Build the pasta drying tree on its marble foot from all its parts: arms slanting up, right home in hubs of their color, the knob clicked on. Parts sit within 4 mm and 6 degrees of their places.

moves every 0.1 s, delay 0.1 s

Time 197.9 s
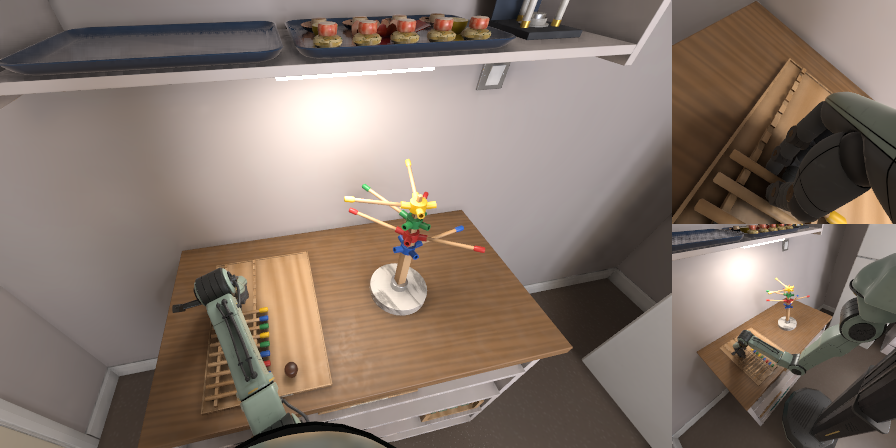C543 R424700364503599485480515597005t519540649i531564650m508565649r487550570e476663274 E489543

R500490500
R501487500m500496498r500501499
R502486500
R505482501
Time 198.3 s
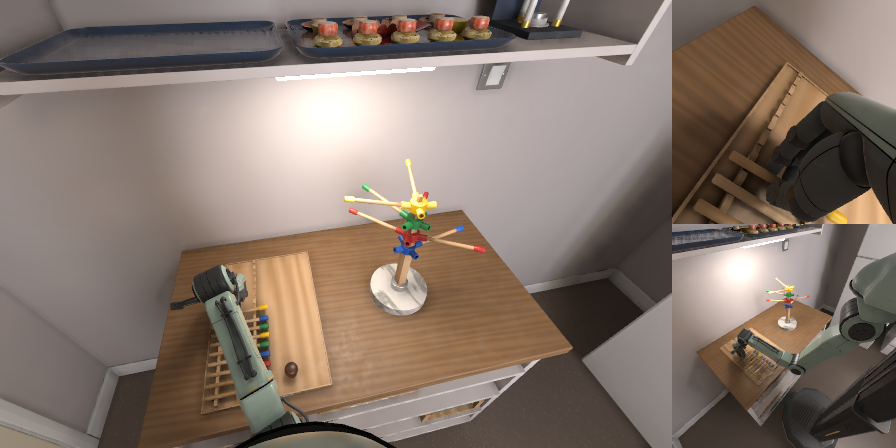C543 R424695364503599485480515597005t519540649i531564650m508565650r487551568e475662275 E489543

R511477503
R519472505502500500500
R529467506503500500500
R538463507503500501500
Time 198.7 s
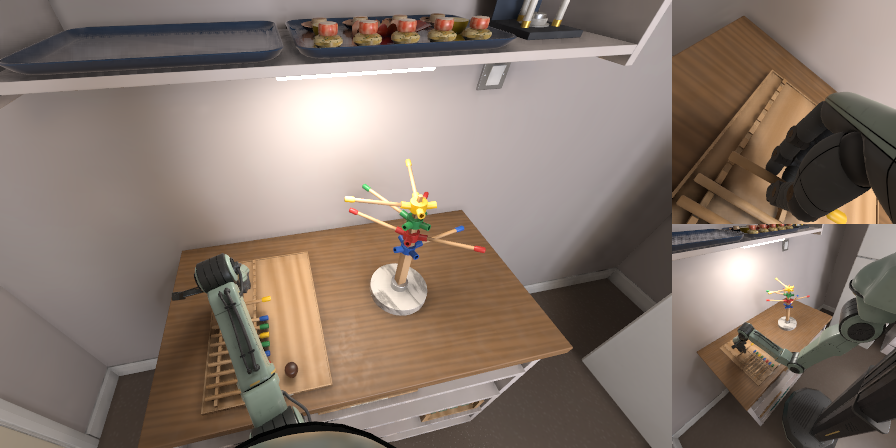C543 R429686365503599487480514597005t519540649i531564650m508565650r487552568e476662277 E489543

R544460507504500501500
R547459505505500500500
R547458504506500500500
R547458503506500500500
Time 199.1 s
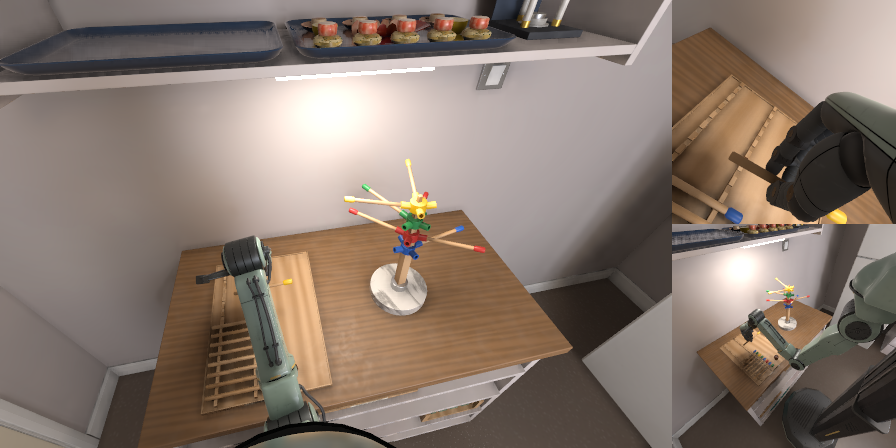C543 R447669368501600494480507598005t519540649i531564650m508566650r487552568e482662279 E489543

R547458503507500500500
R547458502508500500500
R547459502508501499500
R547458502509501499500
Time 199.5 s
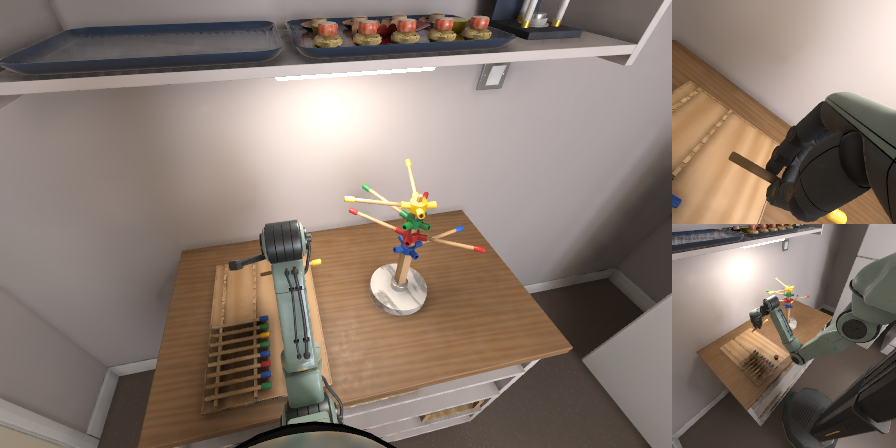C543 R471647370500600507480493598005t519540649i531564650m508566650r487552568e491660286 E489543

R546458501510501499500
R547459501510501498500
R548460502510502497500
R548461502510502497500
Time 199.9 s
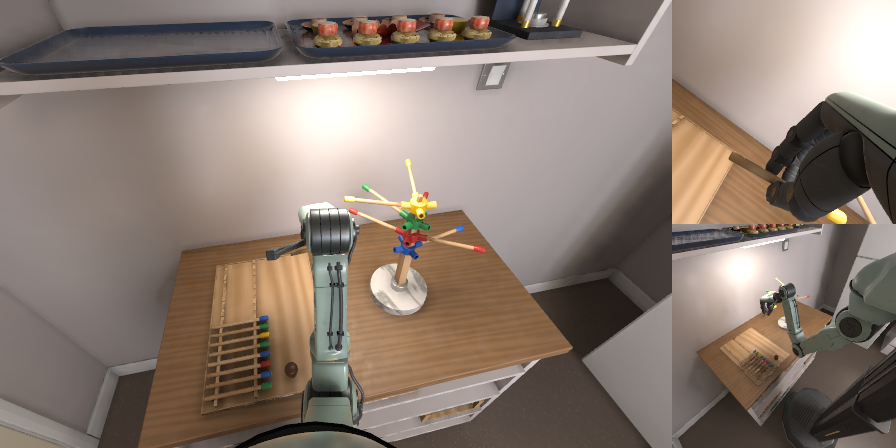C543 R492629371502597523481478596005t519540649i531564650m508566650r487552568e501656294 E489543

R549463502509502496500t503512496i498493497
R551465502508503496500
R553469503507504496500
R555474504505504496500
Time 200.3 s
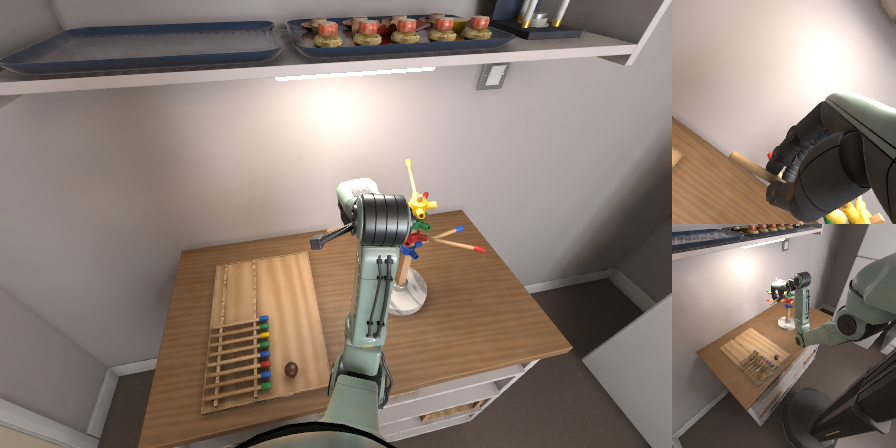C543 R515612372509593536483466593005t519540648i531564650m508565650r487552568e515649300 E489543

R557478505502504497500
R558481507501504498500
R560485508500504498500
R560491508499505498500
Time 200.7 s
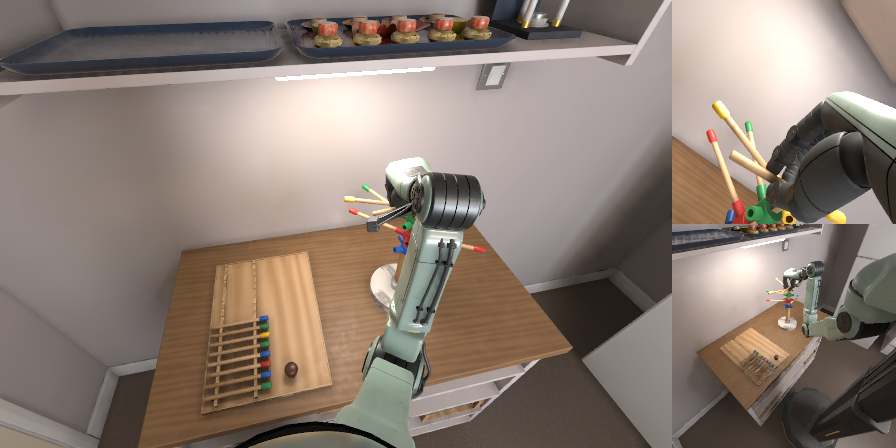C543 R541603375514591538487464592005t519540648i531564650m508565650r487552568e532641303 E489543

R559496509499505498500
R556500510499504499500
R549505510499504499500
R541510510499504498500
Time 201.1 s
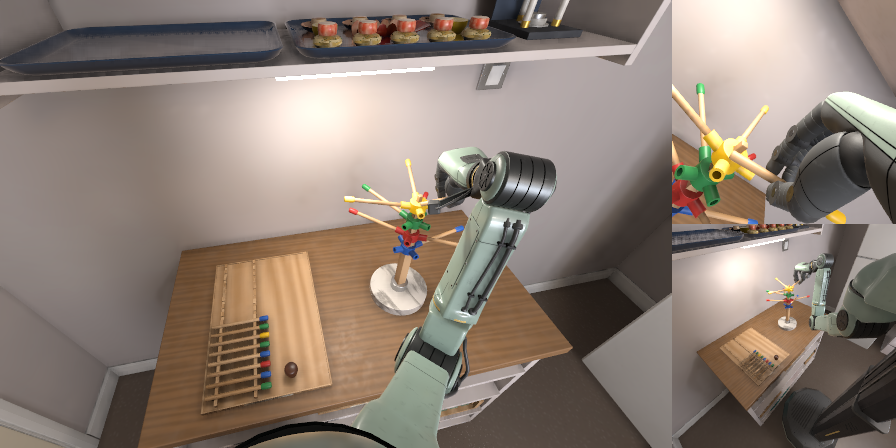C543 R564601378518592535492466594005t519540648i531564650m508565650r487552568e542636302 E489543

R530514512499504498500
R518515513
R503515513
R494513511
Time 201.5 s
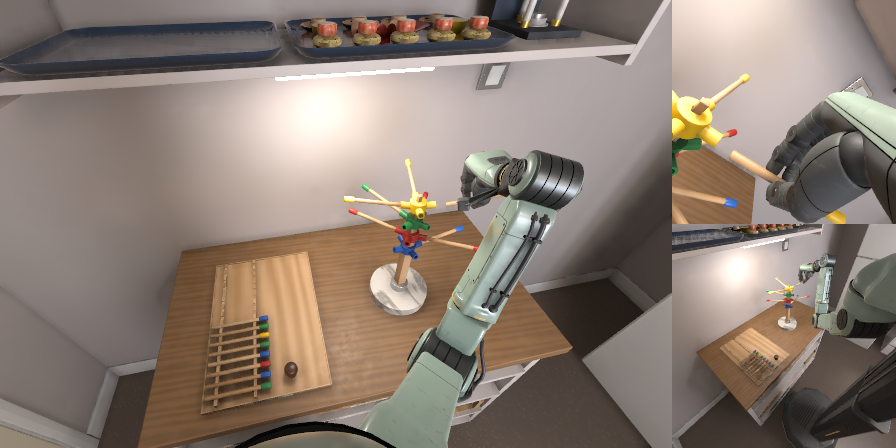C543 R579606383520593532496468595005t519540648i531564650m508565650r487552568e545635301 E489543

R493507506500501499500
hold
hold
hold
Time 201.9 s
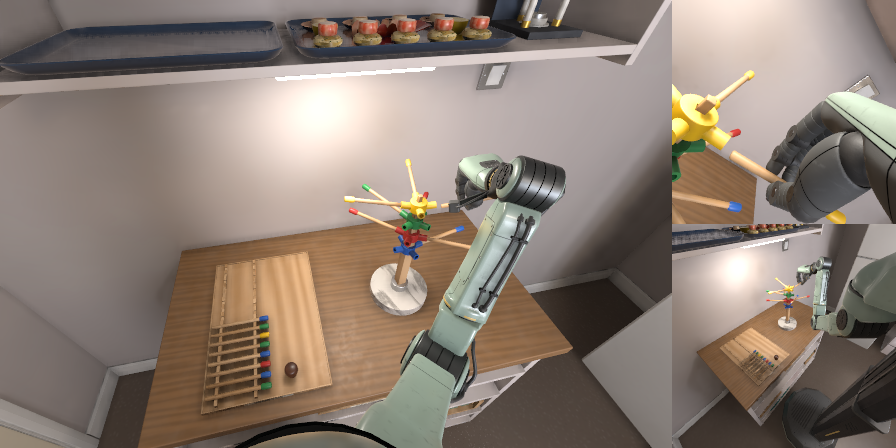C543 R578610386521592532497468595005t519540648i531564650m508565650r487552568e543637301 E489543

R498501502501503501500
R496500504502505501500
R495500503
R495500501500501500500
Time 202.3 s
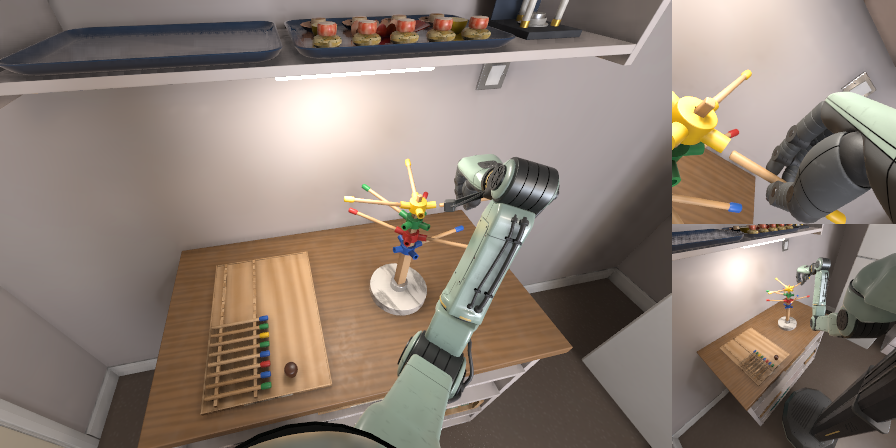C543 R576610387522592533501466594005t519540648i531564650m508565650r487552568e541638301 E489543

R496501500
R496501500
R495501500
R494501500
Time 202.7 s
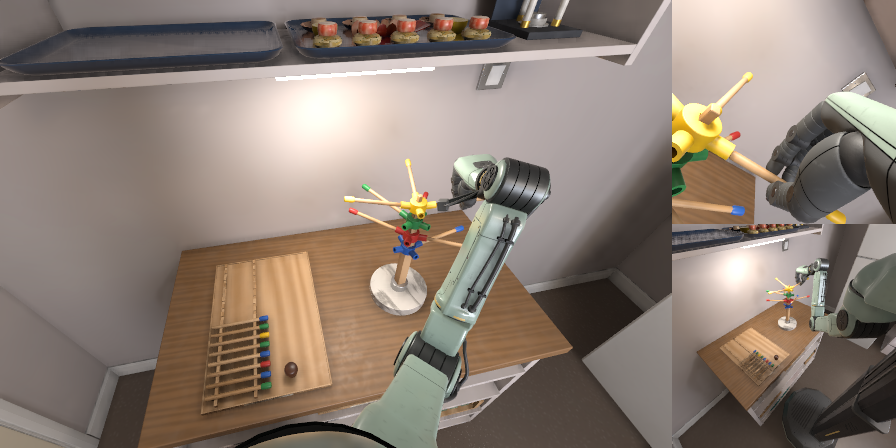C543 R574610387522592532501467594005t519540648i531564650m508565650r487552568e539639301 E489543

R495501500
hold
R500500500
hold
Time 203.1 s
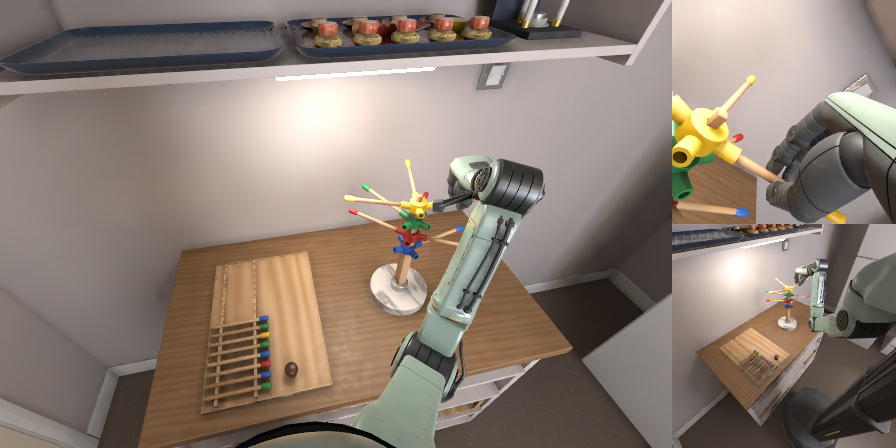C543 R573611387522592532502467594005t519540648i531564650m508565650r487552568e539639301 E489543

hold
R496500500
R493501500
R491502500
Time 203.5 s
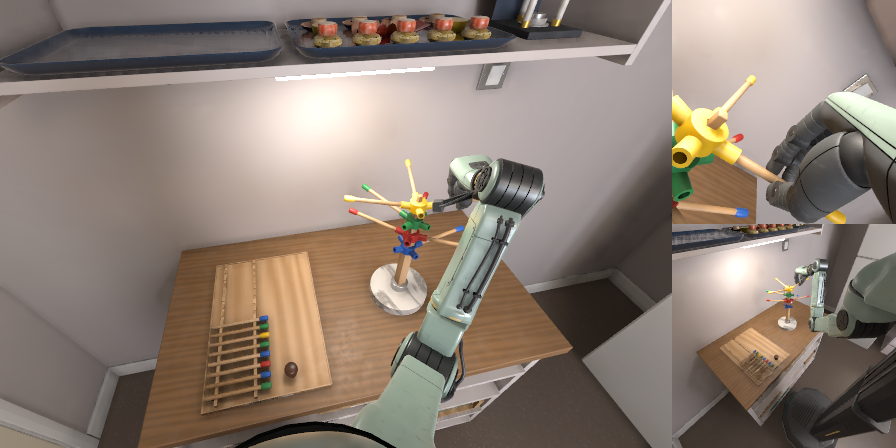C543 R573611387522592532501467594005t519540648i531564650m508565650r487552568e538639301 E489543

R492501500
R494501500
R496501500t501509498i499495498m500497499
Rt500503499i499498499m500499499
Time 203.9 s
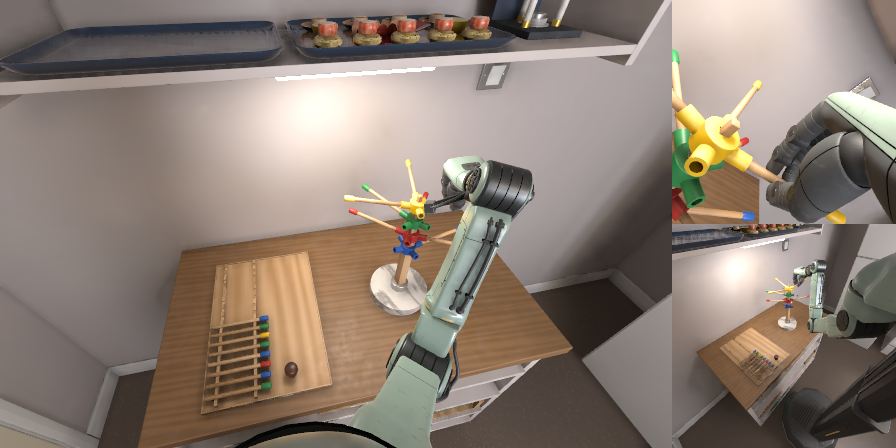C543 R569611387522592532501467594005t519540648i531564650m508565650r487552568e536640301 E489543

Rt500499500i500501500m500501500
hold
Ri500501500m500501500
Rt500499500i500501500m500501500
